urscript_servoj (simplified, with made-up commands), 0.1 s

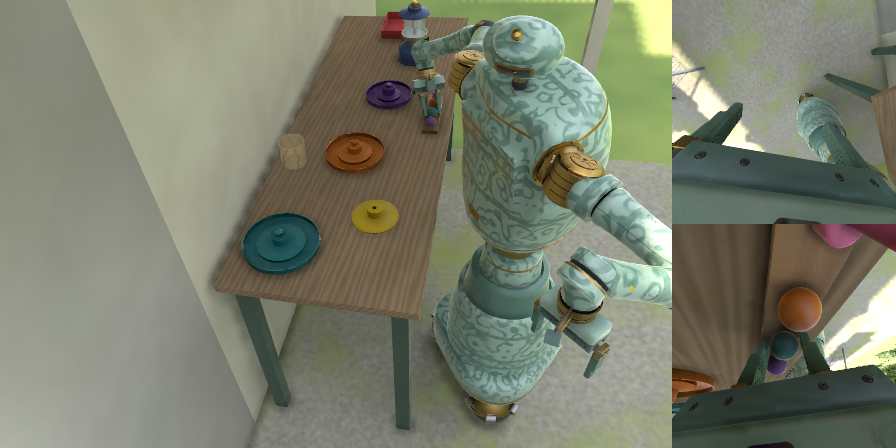R joints 107 131 -127 73 142 -102 65, 2 -612 36, 4 50 -87, -100 10 1, 43. L joints -66 74 101 112 164 -157 92, 267 546 319, 0 0 -100, 29 -96 0, 110. Torso joints 330. Base. Camera 746 980 1246, -14 -69 -71, -95 30 -10
right: servoj([1.8661, 2.2950, -2.2164, 1.2784, 2.4747, -1.7786, 1.1369])
right: rq_move(155)
left: servoj([-1.1578, 1.2937, 1.7546, 1.9570, 2.8575, -2.7363, 1.6042])
left: rq_move(0)
set_torso([0.330])
set_base([0.000, 0.000, 0.0000])

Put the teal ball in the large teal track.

right: servoj([1.8669, 2.2943, -2.2175, 1.2776, 2.4745, -1.7782, 1.1364])
right: rq_move(174)
set_base([0.000, 0.000, 0.0002])
